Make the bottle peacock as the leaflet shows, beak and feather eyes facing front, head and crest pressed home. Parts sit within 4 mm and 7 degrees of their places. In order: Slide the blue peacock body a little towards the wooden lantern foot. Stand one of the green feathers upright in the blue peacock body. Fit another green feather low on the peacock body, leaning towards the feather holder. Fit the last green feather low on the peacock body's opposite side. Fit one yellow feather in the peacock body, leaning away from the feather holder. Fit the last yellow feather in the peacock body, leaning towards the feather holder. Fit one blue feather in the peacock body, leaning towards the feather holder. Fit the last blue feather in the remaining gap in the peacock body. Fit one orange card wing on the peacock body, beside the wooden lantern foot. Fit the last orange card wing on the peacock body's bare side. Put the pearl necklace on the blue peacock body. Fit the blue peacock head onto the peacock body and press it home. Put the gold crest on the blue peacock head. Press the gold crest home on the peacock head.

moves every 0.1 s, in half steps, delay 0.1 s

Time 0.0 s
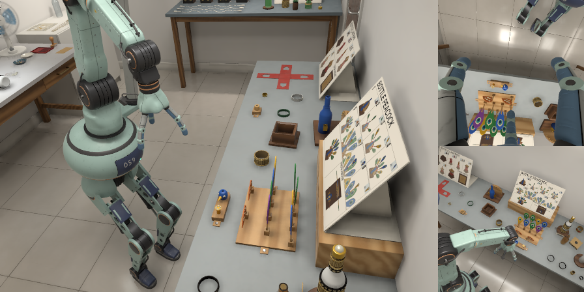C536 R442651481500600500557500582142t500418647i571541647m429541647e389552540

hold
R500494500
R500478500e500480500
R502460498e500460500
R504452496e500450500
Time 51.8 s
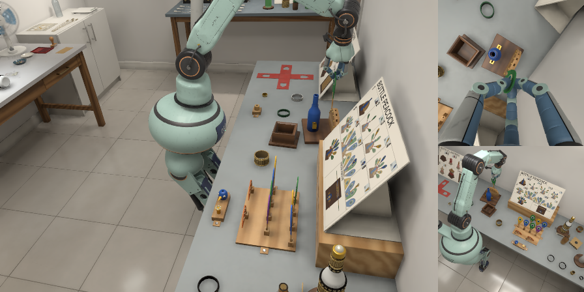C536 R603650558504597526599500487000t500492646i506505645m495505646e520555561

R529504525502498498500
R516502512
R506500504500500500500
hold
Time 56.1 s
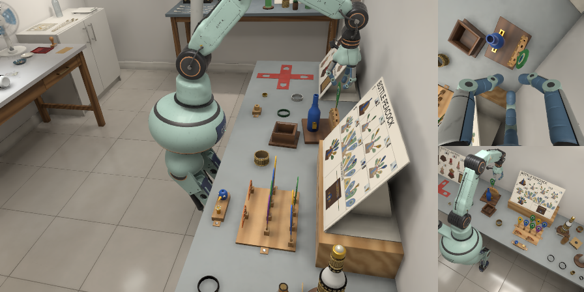C536 R604655550497600507599504484031t500477646i520512646m480512647e527561562

R464508441462502509500
R460514437462502509500
R456518433462502507500
R454522431462502507500
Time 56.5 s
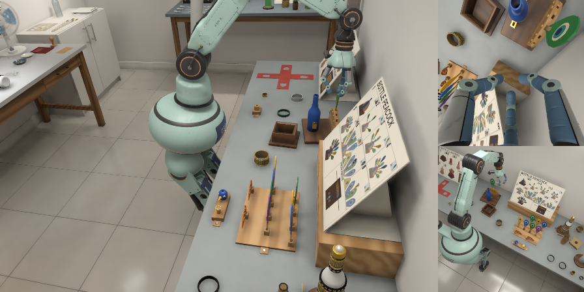C536 R596657536491598480598505481031t500477646i520512646m480512647e524558563

R452524428462502507500
R450528426462502507500
R448528426462502507500
R448530426462502507500
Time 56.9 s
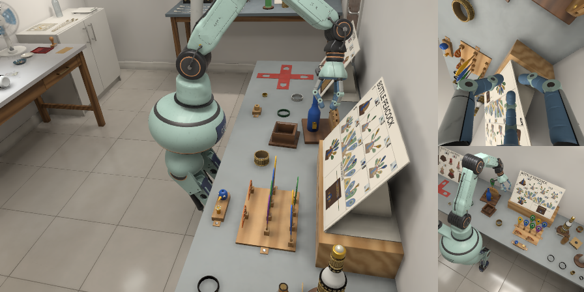C536 R585662520486588454598504479031t500477646i520512646m480512647e523557563

R448532426464502507500
R448534424464502507500
R448534424462502507500
R448536426462500507500
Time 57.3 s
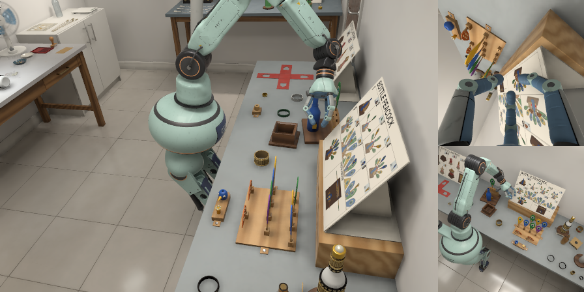C536 R574668503481572433597503476031t500476646i520512646m480512647e526560560

R448536426462500507500
R448536426462502507500
R448536426464502505500
R452534432474500503500
